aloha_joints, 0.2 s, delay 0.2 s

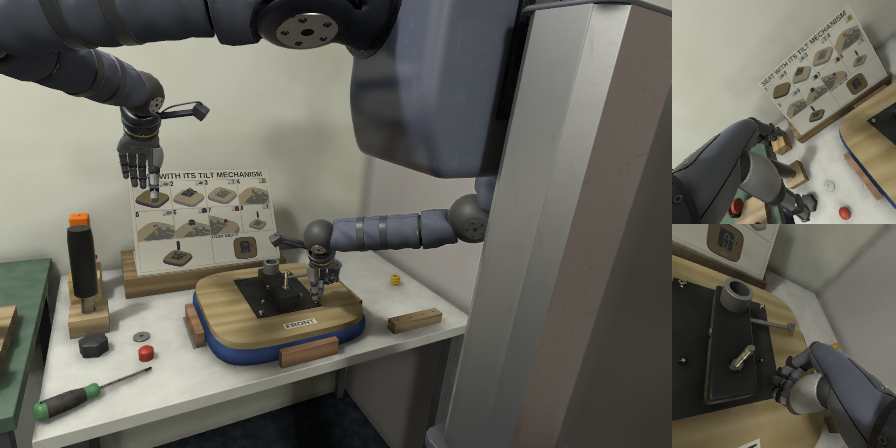R joints 16 -2 -52 66 -26 -77 93, 464 -25 91, 0 0 -100, 81 -58 0, 1, tips 15 38 125, 24 55 126, 6 54 125, -10 41 61, -22 41 55. L joints 65 68 -84 106 47 -50 53, 549 333 356, 0 0 -100, -100 0 0, 96, tips 15 12 123, 21 -106 124, 4 -106 125, -13 -107 122, -28 -104 102. Torso joints 925. Base. Camera -361 409 589, 82 -47 -31, -47 -88 8
[1.136, 1.186, -1.459, 1.852, 0.817, -0.879, 0.924, 1.00, 0.015, 0.012, 0.123, 0.021, -0.106, 0.124, 0.004, -0.106, 0.125, -0.013, -0.107, 0.122, -0.028, -0.104, 0.102, 0.277, -0.032, -0.915, 1.152, -0.458, -1.343, 1.625, 0.01, 0.015, 0.038, 0.125, 0.024, 0.055, 0.126, 0.006, 0.054, 0.125, -0.010, 0.041, 0.061, -0.022, 0.041, 0.055, 0.925, 0.000, 0.000, 0.000]

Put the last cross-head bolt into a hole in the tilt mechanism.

[1.135, 1.187, -1.459, 1.852, 0.816, -0.877, 0.924, 1.00, 0.015, 0.012, 0.123, 0.021, -0.106, 0.124, 0.004, -0.106, 0.125, -0.013, -0.107, 0.122, -0.028, -0.104, 0.102, 0.309, -0.019, -0.974, 1.124, -0.414, -1.342, 1.672, 0.00, 0.015, 0.044, 0.123, 0.023, 0.052, 0.125, 0.006, 0.053, 0.124, -0.010, 0.040, 0.061, -0.021, 0.041, 0.055, 0.926, 0.000, 0.000, 0.000]
